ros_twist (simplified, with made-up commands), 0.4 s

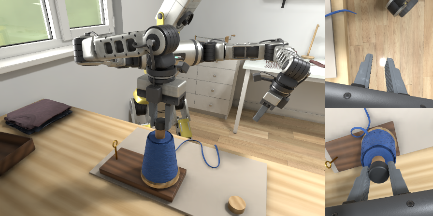R 539 -199 215, 0 1 -100, 73 68 0, 31. L 458 213 122, -28 -18 -94, -53 85 0, 23. Base. Camera 974 -346 495, -84 29 -46, 32 95 2

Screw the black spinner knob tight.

right_twist: {linear: {x: 0.001, y: 0.001, z: -0.001}, angular: {x: -0.01, y: -0.01, z: -2.03}}
right_gripper: {position: 0.016}
left_twist: {linear: {x: 0.000, y: 0.000, z: 0.000}, angular: {x: 0.00, y: 0.00, z: 0.00}}
left_gripper: {position: 0.023}
cmd_vel: {linear: {x: 0.000, y: 0.000}, angular: {z: 0.000}}
